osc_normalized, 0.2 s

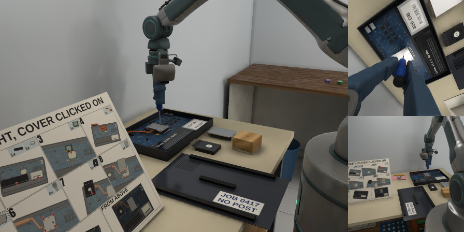R 675 -56 129, -1 0 -100, -71 71 1, 20. Base. Camera 54 812 471, 51 -79 -35, -84 -54 -1

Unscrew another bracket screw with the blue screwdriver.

[0.052, 0.032, 0.000, -0.003, 0.005, -0.678, 1.00, 0.000, 0.000, 0.000]
